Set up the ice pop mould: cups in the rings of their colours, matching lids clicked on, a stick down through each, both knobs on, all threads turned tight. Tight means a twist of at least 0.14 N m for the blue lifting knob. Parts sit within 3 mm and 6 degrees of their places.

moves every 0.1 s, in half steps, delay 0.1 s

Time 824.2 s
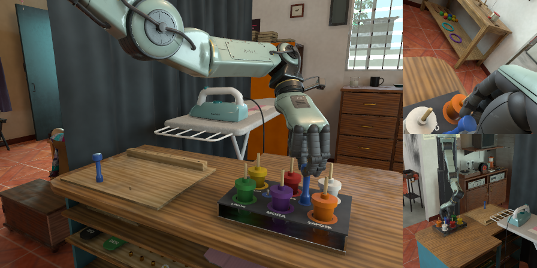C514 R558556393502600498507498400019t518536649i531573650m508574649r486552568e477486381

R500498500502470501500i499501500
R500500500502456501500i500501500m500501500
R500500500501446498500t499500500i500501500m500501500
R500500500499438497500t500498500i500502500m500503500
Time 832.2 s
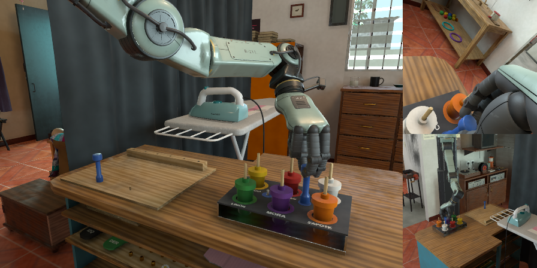C514 R558556394502600499507498400019t519536648i531573650m508574649r486552568e477486381

R500494500501470498500
R500496500501456498500t500500499i500501499m500501499
R498500499500446500500t500499500i500501500
R498500499500438500500t500497500i500504500m500504500
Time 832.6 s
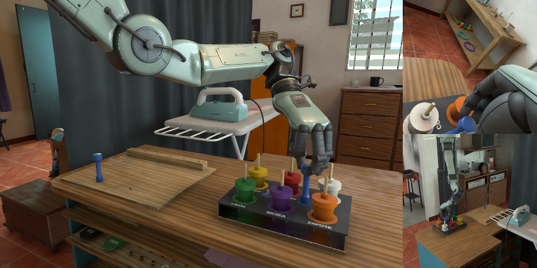C514 R558555394503600499527499404022t519534649i531575650m508576650r486552568e470495377

R498502499500434500500t500497500
R500502500500432500500t500498500r500500501
R500502500501432498500t500501500i500502500r500498505
R499500497501432498500r500497508
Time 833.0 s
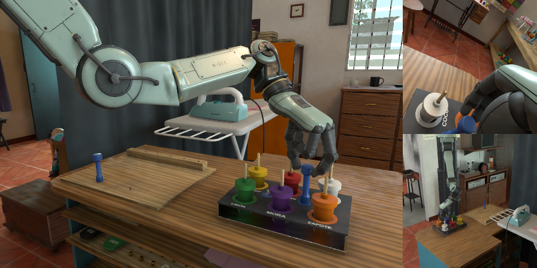C514 R558555394502600500570499429029t519531649i531579650m508580650r486552568e458507369

R499500497500432500500r500497508
R500502500502432501500r500499506
R500502500502434501500r500500504
R501502498503436499500
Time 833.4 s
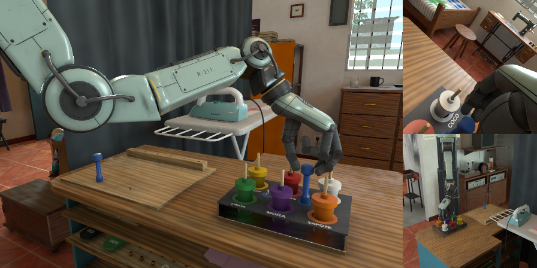C514 R557555394502600501596499473028t519533649i531580650m508580650r486548577e450514360

R501502498503438499500
R500502500502438501500
R502500501500438500500
R502500501502438501500
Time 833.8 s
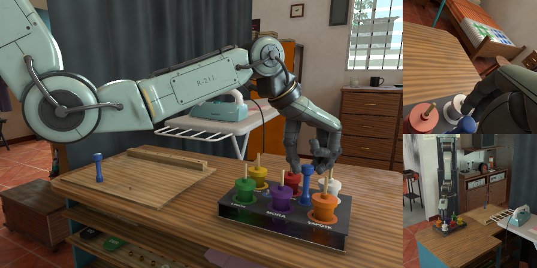C514 R557555394501600502598498521028t519533649i531580650m508580650r486549579e449516353

R500502500501438503500
R501502498501438503500
R501500498502434501500
R500500500502432501500
